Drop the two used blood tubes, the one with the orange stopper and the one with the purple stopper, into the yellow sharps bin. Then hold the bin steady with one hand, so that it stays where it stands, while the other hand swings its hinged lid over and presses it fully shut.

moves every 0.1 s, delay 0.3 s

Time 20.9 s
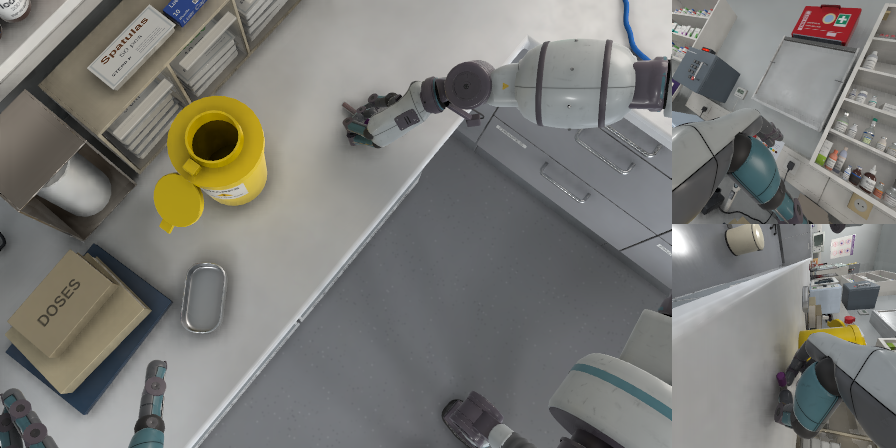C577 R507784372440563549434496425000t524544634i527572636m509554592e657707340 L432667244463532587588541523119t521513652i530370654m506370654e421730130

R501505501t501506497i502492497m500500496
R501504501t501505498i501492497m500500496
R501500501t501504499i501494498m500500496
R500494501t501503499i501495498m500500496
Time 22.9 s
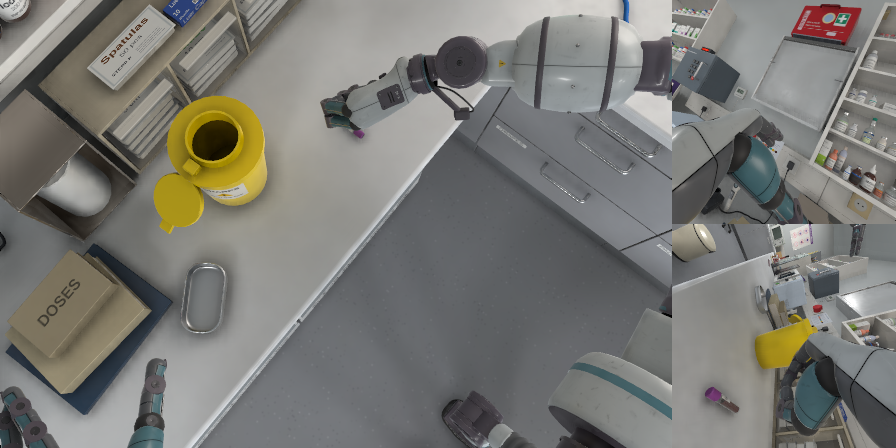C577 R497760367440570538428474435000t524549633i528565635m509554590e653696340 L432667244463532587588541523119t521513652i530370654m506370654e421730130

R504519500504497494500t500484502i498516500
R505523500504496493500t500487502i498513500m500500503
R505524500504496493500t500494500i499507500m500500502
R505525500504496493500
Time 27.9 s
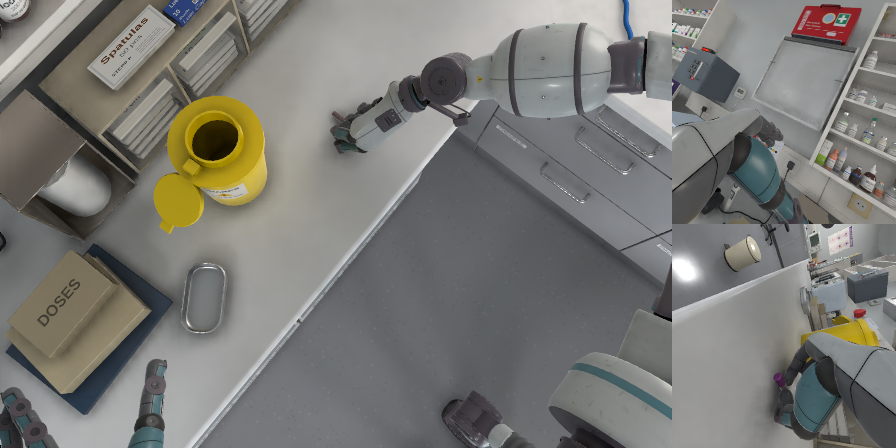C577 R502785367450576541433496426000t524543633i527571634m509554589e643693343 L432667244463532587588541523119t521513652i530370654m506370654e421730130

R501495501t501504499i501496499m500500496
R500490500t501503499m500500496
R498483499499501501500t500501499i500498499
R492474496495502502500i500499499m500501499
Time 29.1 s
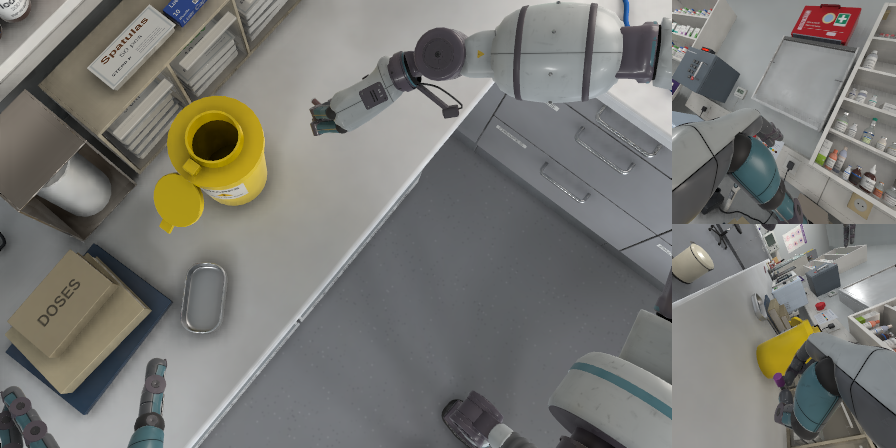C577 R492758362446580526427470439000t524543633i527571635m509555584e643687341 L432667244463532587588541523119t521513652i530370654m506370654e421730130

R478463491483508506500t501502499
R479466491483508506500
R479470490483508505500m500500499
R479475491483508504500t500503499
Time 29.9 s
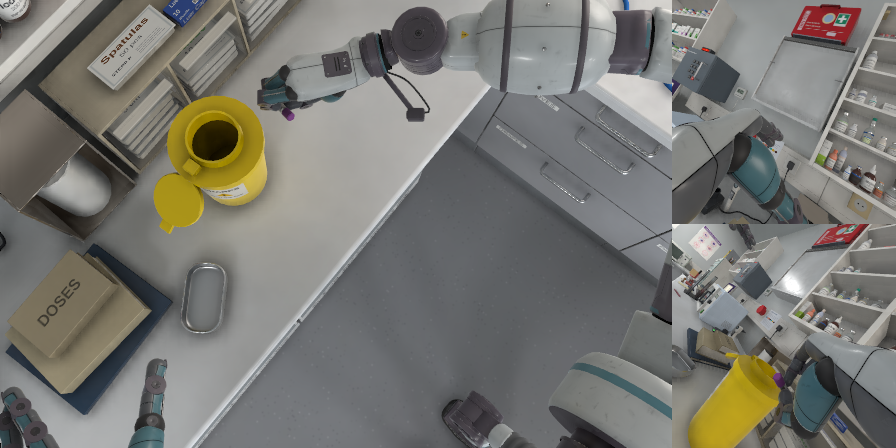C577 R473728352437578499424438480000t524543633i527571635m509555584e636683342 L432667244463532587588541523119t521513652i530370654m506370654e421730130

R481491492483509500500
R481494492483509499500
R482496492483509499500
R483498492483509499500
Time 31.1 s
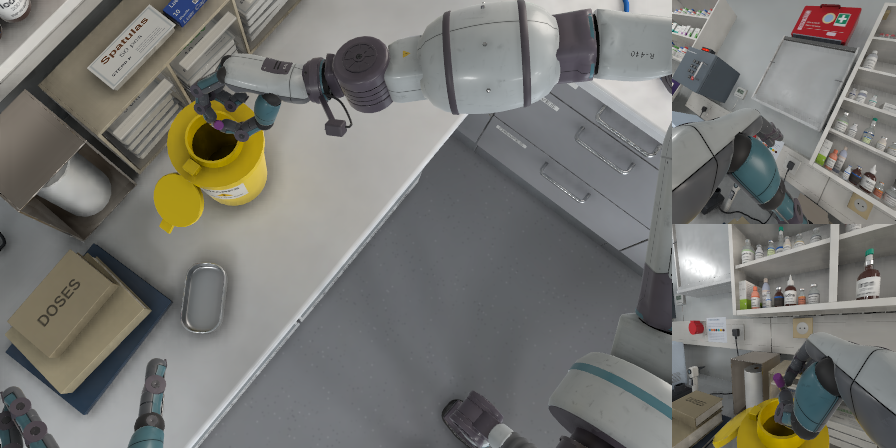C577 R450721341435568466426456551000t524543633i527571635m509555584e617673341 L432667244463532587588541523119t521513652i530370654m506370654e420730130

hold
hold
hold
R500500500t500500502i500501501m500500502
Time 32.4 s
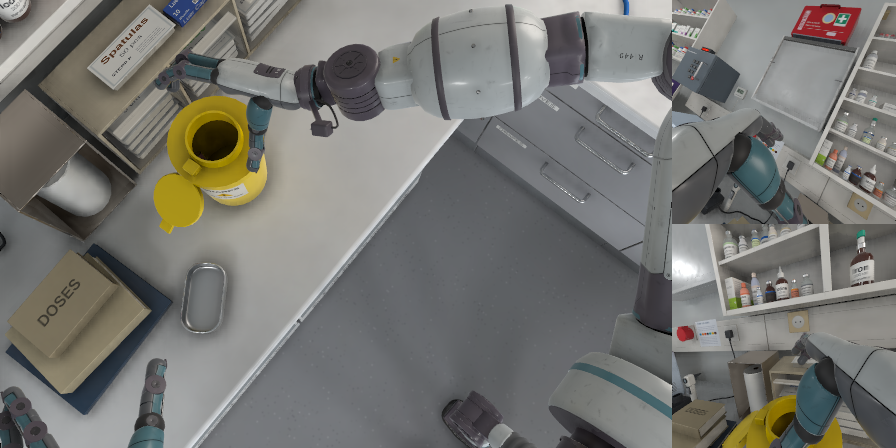C577 R448722340434566463428462558119t518463638i529655633m506649637e614673342 L432667244463532587588541523119t521513652i530370654m506370654e421730130

R503501505497500500500t500507507i500495505m500496505 L499507505499501499500t500496501i500504501m500505500
R507502510494500500500t500504503i500493506m500495505 L497516512498503499500t500492501i500508501m500508500
R513505517489500501500t500503503i500493506m500495505 L495526521496505498500t500490501i500510501m500510500
R517508522486500502500t500502502i500498501m500499500 L494535527495507498500t500489500i500510500m500511500e503518499
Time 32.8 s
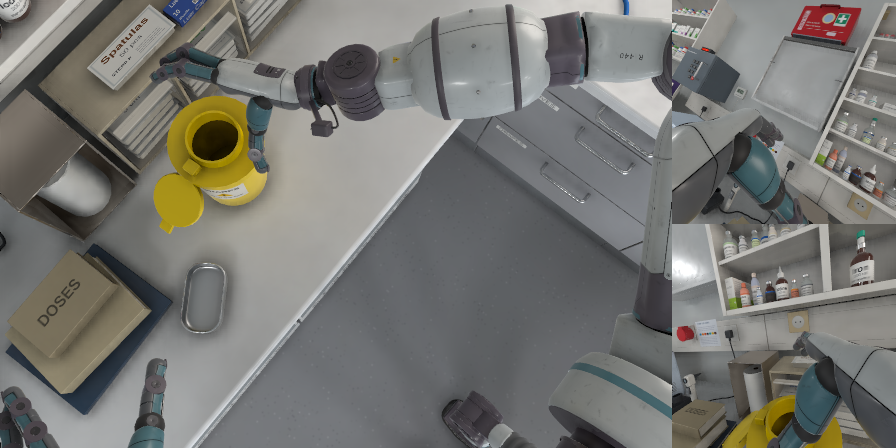C577 R448722340434565463428462558119t521457632i530660631m506660632e614673342 L432667244463532587588541523119t521513652i530371654m506370654e420731130

R518514526483500503500t500504502i500499500m500499499 L494540531495509497500t500490500i500510500m500511500e504519497
R517520525483500503500t500501502i500498502m500497503 L494542532495509497500t500490500i500510500m500511500e504520499
R514530519482500502500t500500499i500498501m500499501 L494544533494509497500t500489500i500510500m500511500e503522501
R511539514483500502500t500501499i500498501m500499501 L494545533495509497500t500489500i500510500m500511500e504522502
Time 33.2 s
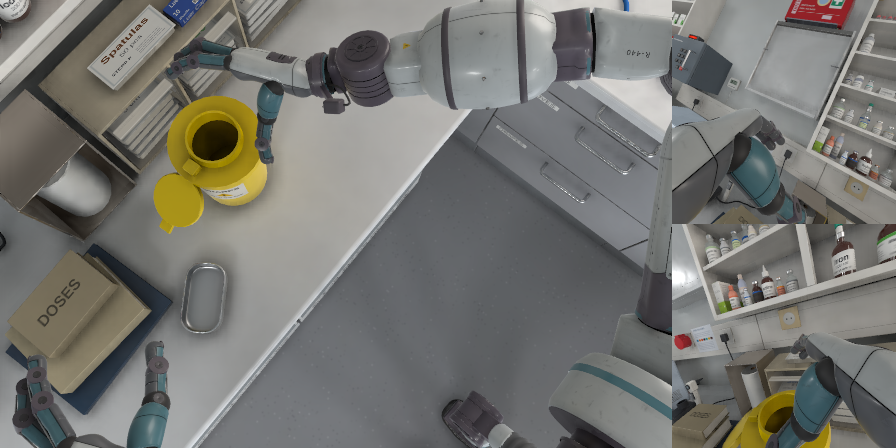C577 R452724345434559454429469563119t521463638i530653637m506654638e617675342 L431678252469537588591540515100t522502653i530383655m506381654e421736130

R505547508485500502500t500500501i500499501m500499501e503547513 L494546532495510496500t500498500i500500499m500501500e505522501
R501552503487501502500t500501501m500499501e500551513 L495546531496510496500t500488500i500506500m500503500e505521501
R499553500488501502500t500501501i500499501e497549511 L496546530497510496500t500499500i500502500m500502500e505521500
R498551498489501502500t500498499i500500501m500499501e495545508 L498547528497510496500t500497500i500505500m500505500e506522500
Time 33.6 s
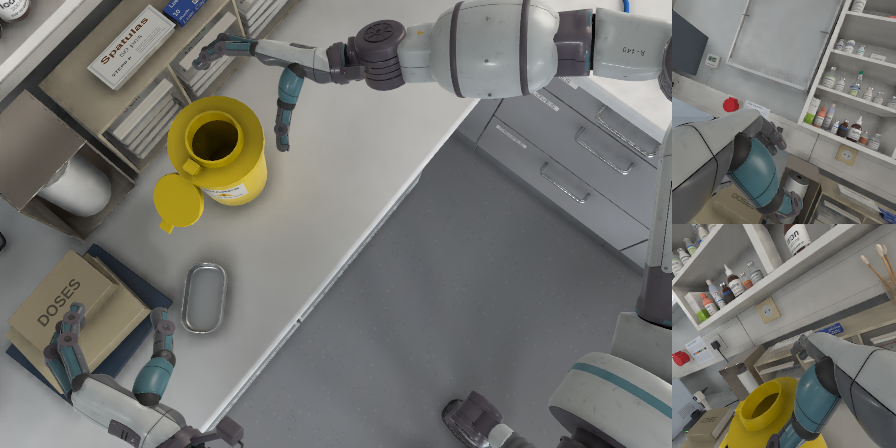C577 R458735353432543441430484569119t522464638i530651638m506653638e620685345 L429696266482545587593536500073t522489653i530395655m506395654e422745131

R496546495490500502500t500499499i500499500m500499500e492541506 L500548525498511496500t500493499i500506499m500504499e507523497
R493541492492500502500t500501501i500498501m500499501 L502549522500511495500t500501500i500501500m500501500e509523494
R489533489494500501500t500500501i500500499 L502550517501510495500t500496500i500503500m500502500e510524490
R486523486496501500500t500500501i500501500 L502547513501510495500t500503500i500498500m500500501e509518488
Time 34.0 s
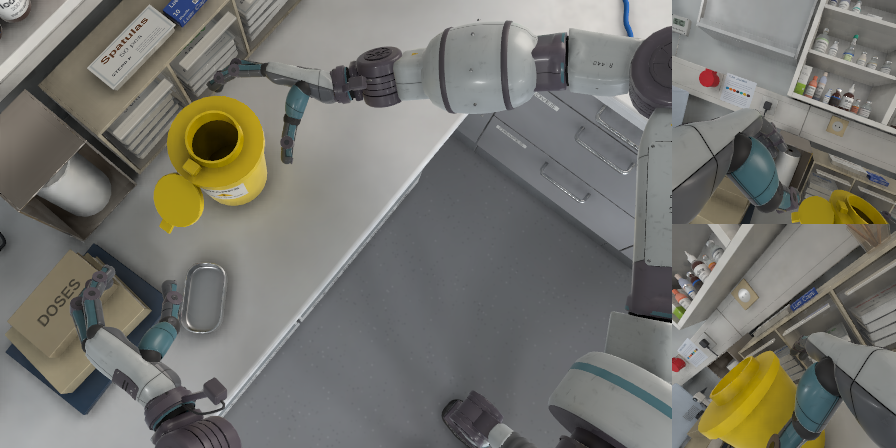C577 R458756354431531435430494571119t522465639i530650639m506652639e619704350 L428716279498552586594530484065t522484653i530399655m506399655e424754132

R486515486498501500500 L501538507500508496500t500502500i500499500e507514490
R489509488 L501526503500505498500e505509492
R494503493 L500513501
hold
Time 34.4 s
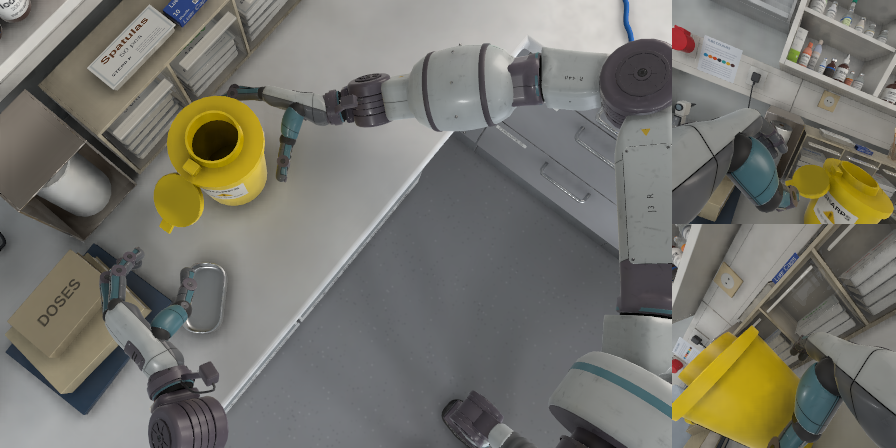C577 R454770349430523432430500572119t522465640i530650639m506651640e614717351 L430736287514552584592524470058t522481653i530402654m506401654e428762129

hold
hold
Rt500501500i500498501m500499501 L500509502500499497500t500498500i500501500m500502499
Rt500505502i500495504m500495504 L499519506501498494500t500495500i500505500m500506499
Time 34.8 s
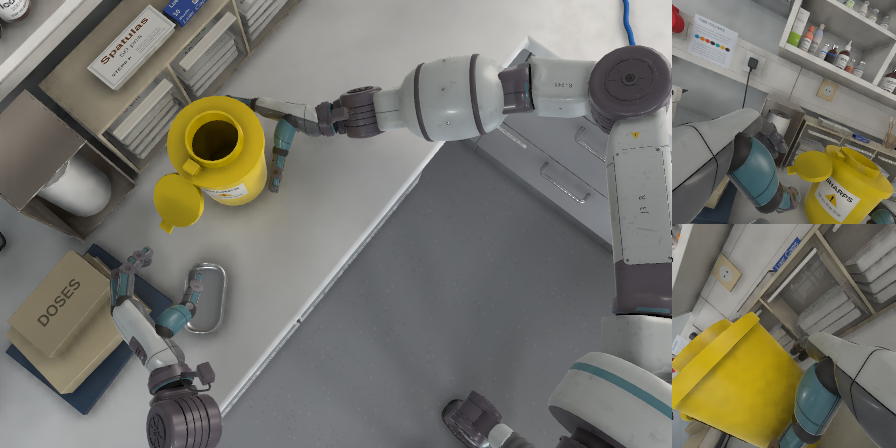C577 R451772346430523432431500572119t522464640i530650639m506651640e612721352 L430744288519552584591522466062t521483653i530401654m506400655e429765127

R499501500t500509505i500492507m500492507 L499526508502497493500m500505500
Rt500511507i500490508m500490508 L499529509503497492500t500496500i500505500m500504500
Rt500508505i500488508m500489508 L499530509503496492500t500496500i500505500m500504500e510522505
Ri500488507m500489507 L499530509503496492500i500505500m500505500
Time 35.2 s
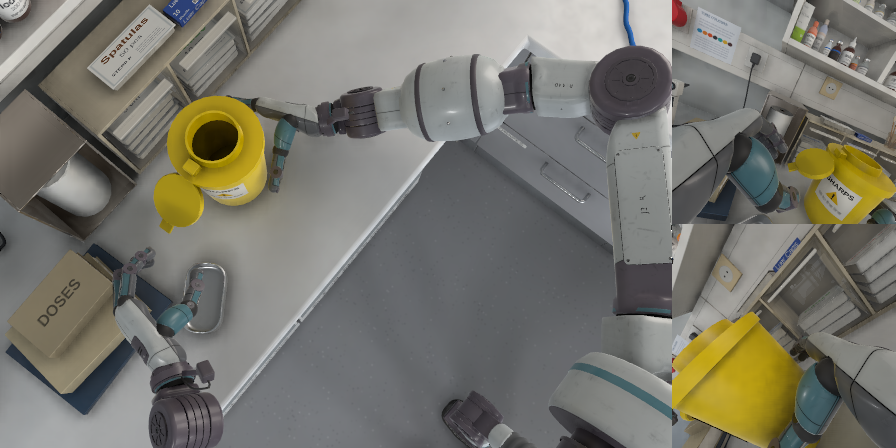C577 R451772346430523432431500572119t522466640i530648641m506649642e612721352 L430747288520550584593519467058t521482653i530402654m506403654e430768127

Rt500503501i500493504m500489505 L499527510502497492500t500496500i500505500m500505500
Rt500504502i500493503m500494502 L499527512502497492500t500496500i500505500m500505500
Rt500507504i500495502m500496501 L499522515502497494500t500496500i500504500m500505500
R500500500 L500517518502498496500t500496500i500505500m500505500
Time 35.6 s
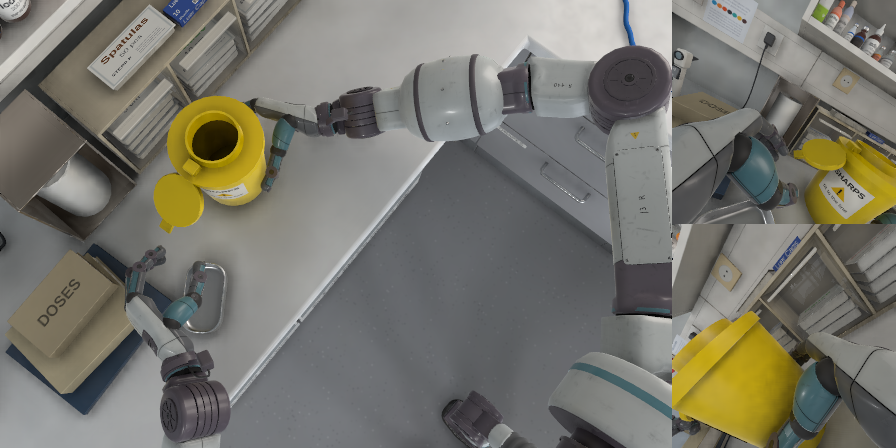C577 R451772346430523432431500572119t522477647i530636651m506636652e612721352 L430759292521544587596509472047t522476653i530409654m506409654e435777129

Rt500502501i500499500m500500501 L499511520501498497500t500496500i500504500m500505500
Rt500503500i500497501m500499500 L500507521t500496500i500505500m500505500e501506522
L500503521t500496500i500505500m500505500
Rt500505501m500499500 L499499520t499495500i500505500m500505500
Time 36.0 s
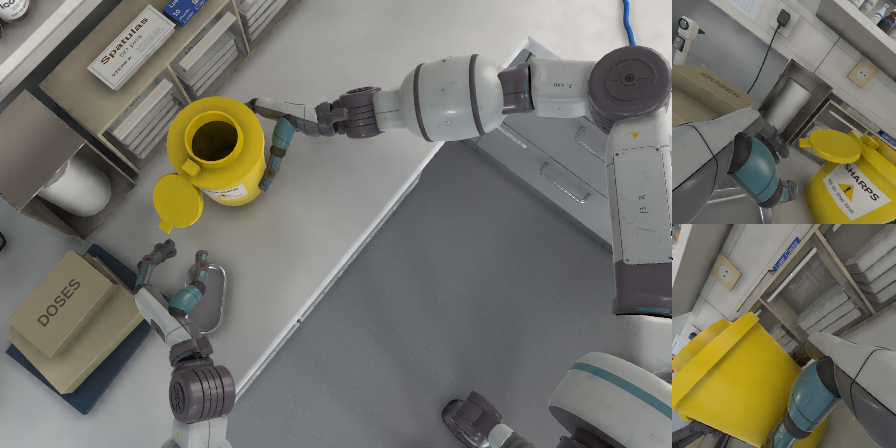C577 R451772346430523432431500572119t522481650i530630653m506629654e612721352 L429768298522540589597501475037t522472653i530415654m506415654e439786135

Rt500504501 L498493517t499495500i500505500m500505500
L495487513t500495500i500505500m500505500
L493479502t500495500i500505500m500505500
L491471491t500495500i500505500m500505500e489481496
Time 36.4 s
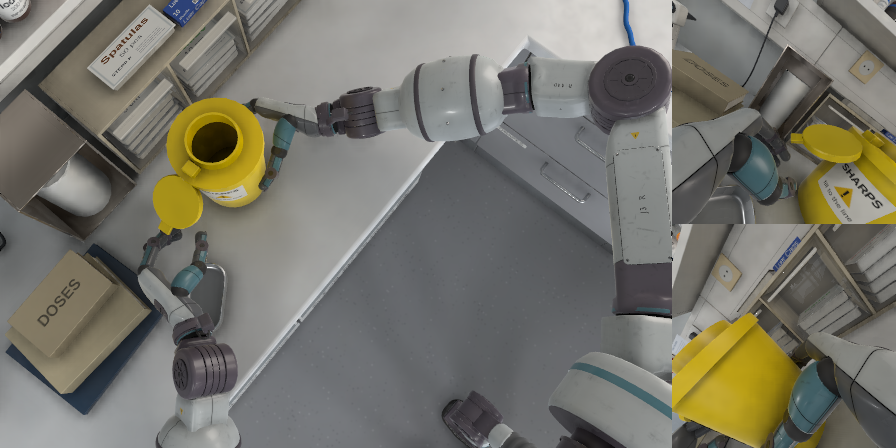C577 R451772346430523432431500572119t521481649i530629654m506628654e612721352 L429770307522539589597500476026t522467653i530421655m506421654e439788144

L492462488499501502500t500495500i500505500m500505500e485475494
L494457491499502505500t500495500i500505500m500505500e484472498
L497454496498503507500t500495500i500506500m500505500e483469503
R499501500 L499451500497504509500t500495500i500506500m500505500e483466507
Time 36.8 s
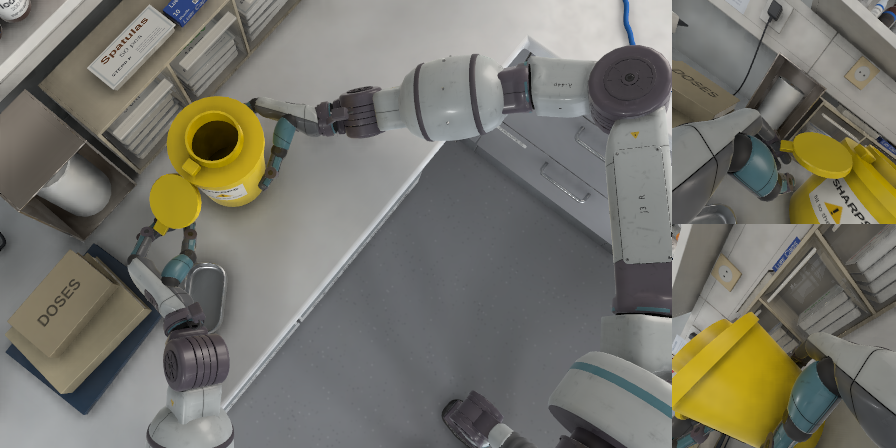C577 R451772346430523432431500572119t522482649i530629654m506629655e612721352 L426762309521539589597500477014t521461653i530426655m506427654e436784147

L502450503496505511500t500495500e483463511
L503450505495506513500t500495500e485463514
L507452511495506513500t500495500e487464520
L512455518495507513500t500497499i500503499m500501500e489465526
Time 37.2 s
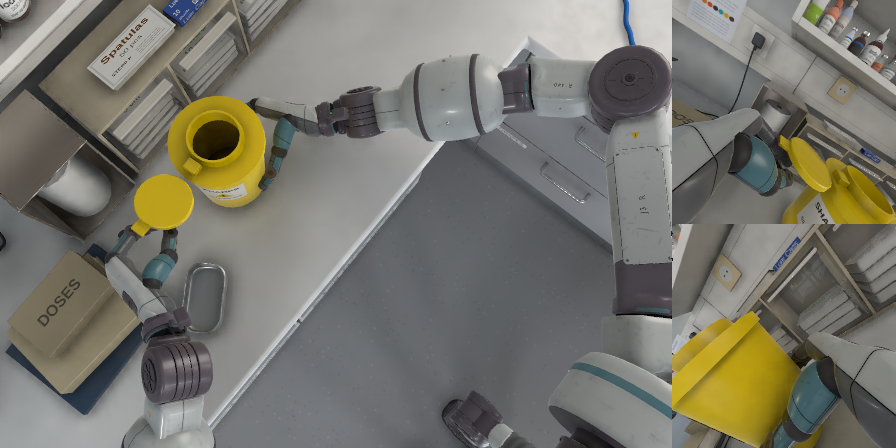C577 R451772346430523432430501572119t522482649i530629654m506629655e612721352 L425743306521544588596508473001t522455653i529433655m506434655e429771148

L518462525495507513500t500496498i500504498m500502499e491467531
L521468530496507513500t500497499i500503499m500501500e494469535
L525477535496508513500i500503499m500501500
L526485538496508513500
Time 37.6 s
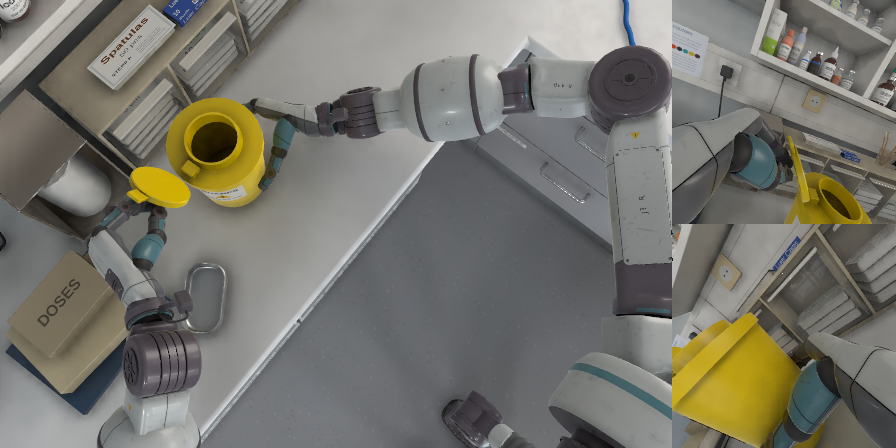C577 R451772346430523432431500572119t521482649i529629654m506629655e612721352 L428723311520553582590523464000t522451654i530435655m506436655e424756156

L528497539496508512500e504486537
L527506539497508511500e506491534
L525513535499509511500e507498528
L521516531501509511500e506504520
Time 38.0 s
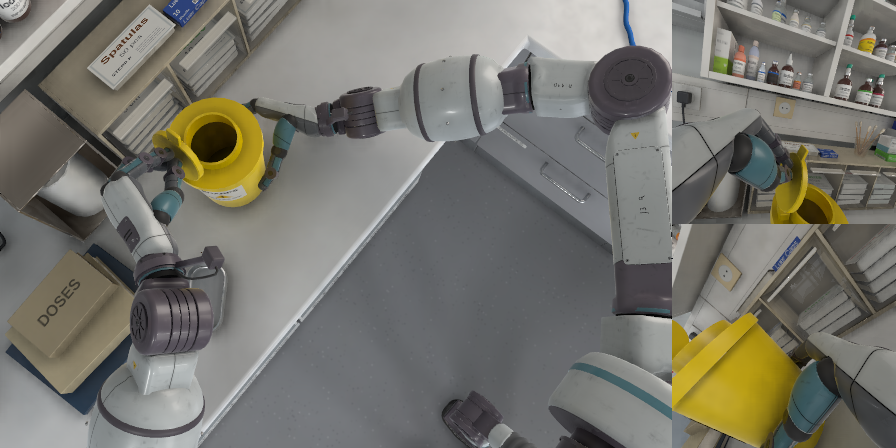C577 R451772346430523432431501572119t521482649i529629654m506629655e612721352 L437713325517562576580536452000t521451653i530435655m506437654e423745172

L516518522502507509500
L511519515502506506500
L505518508501504503500
L502515503
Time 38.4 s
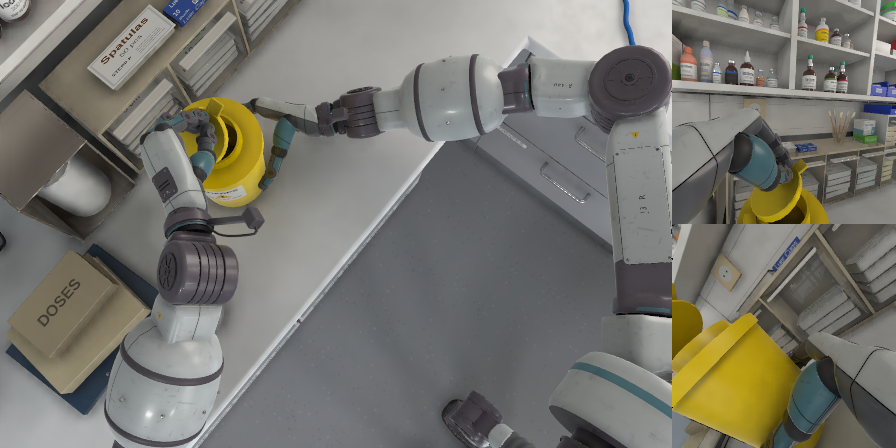C577 R451772346430523432431501572119t521482649i529629654m506629655e612721352 L448718339516567572566547442000t521450653i530435655m506437654e425743184

L500509500501500500500
hold
hold
hold
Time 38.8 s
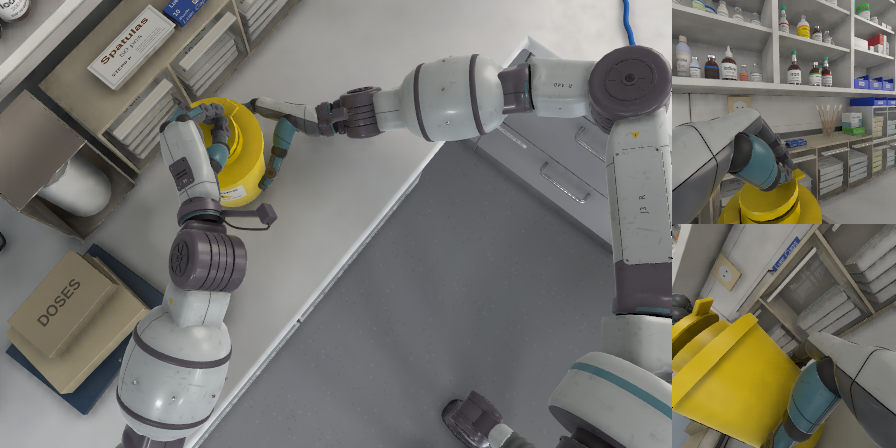C577 R451772346430523432431501572119t522482649i529629654m506629655e612721352 L451725344516568572560551438000t521450653i530435655m506437654e427747186

L500500500
L500501500
L500502500
L500503500
L500503500
